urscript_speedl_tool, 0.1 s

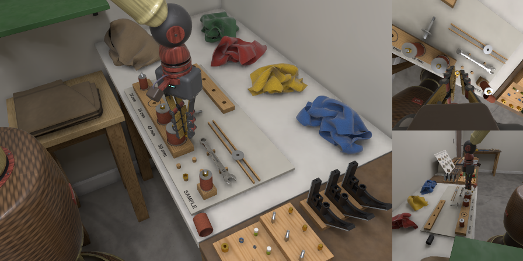R -68 593 625, 2 100 0, 84 -1 -54, 11. Base. Camera 705, -5 69 72, 100 7 0

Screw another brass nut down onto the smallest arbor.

speedl(in_tool([0.147, -0.149, -0.054, 0.00, -0.02, -1.72]), a=5)
rq_move(239)
set_base([0.000, 0.000, 0.00])
